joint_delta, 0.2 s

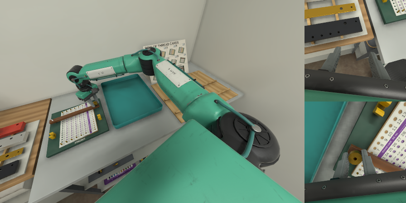R joints 94 14 -104 70 -82 80 -154, 692 -45 862, -1 0 -100, -48 88 1, 27. L joints 64 101 -70 126 -81 45 -13, 467 434 932, 50 -35 -79, -57 -82 0, 60. Torso joints 553. Base. Head -39 46. Camera 116 -48 1345, 53 -44 -72, -63 -77 0

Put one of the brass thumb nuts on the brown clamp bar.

R500501499505497497504490 B500500500
